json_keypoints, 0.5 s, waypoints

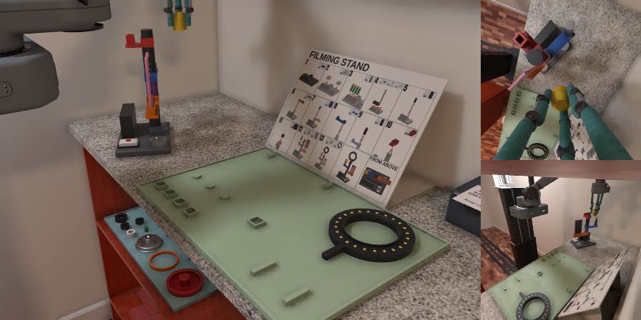R 557 273 1227, -2 -1 -100, 46 89 -2, 35. Camera -2 -810 1386, 52 74 -43, 82 -57 -1
{"arm": {"points": [559.7, 273.8, 1347.1, 544.6, 247.9, 1227.6, 569.8, 297.1, 1226.6]}}

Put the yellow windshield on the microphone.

{"arm": {"points": [535.7, 400.7, 1333.4, 521.1, 374.6, 1214.0, 544.9, 423.0, 1212.8]}}
